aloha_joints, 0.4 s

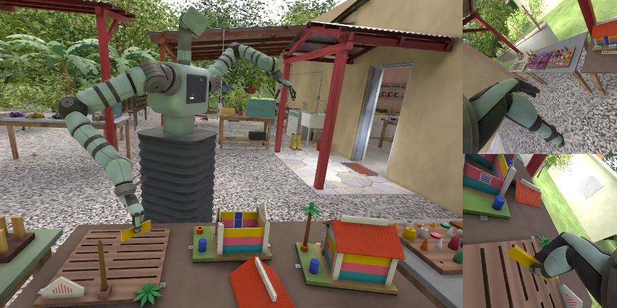R joints -46 52 2 107 22 -32 61, 162 -517 816, -1 0 -100, 90 -44 -1, 2, tips 12 30 105, 18 43 106, 4 46 105. L joints -12 135 11 114 117 -42 49, 433 354 1231, 0 0 -100, -100 0 0, 81, tips 13 10 103, 18 -89 104, 3 -90 105. Torso joints 367. Base. Camera 679 -1042 1280, -35 90 -27, 92 38 6
[-0.212, 2.353, 0.198, 1.998, 2.038, -0.734, 0.859, 1.00, 0.013, 0.010, 0.103, 0.018, -0.089, 0.104, 0.003, -0.090, 0.105, -0.804, 0.911, 0.028, 1.874, 0.387, -0.554, 1.067, 0.03, 0.012, 0.030, 0.105, 0.018, 0.043, 0.106, 0.004, 0.046, 0.105, 0.367, 0.000, 0.000, 0.000]

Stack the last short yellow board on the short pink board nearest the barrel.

[-0.209, 2.352, 0.198, 1.997, 2.041, -0.736, 0.858, 1.00, 0.013, 0.010, 0.103, 0.018, -0.089, 0.104, 0.003, -0.090, 0.105, -0.667, 1.124, -0.118, 1.966, 0.471, -0.549, 1.000, 0.00, 0.016, 0.044, 0.101, 0.017, 0.039, 0.104, 0.004, 0.044, 0.104, 0.367, 0.000, 0.000, 0.000]
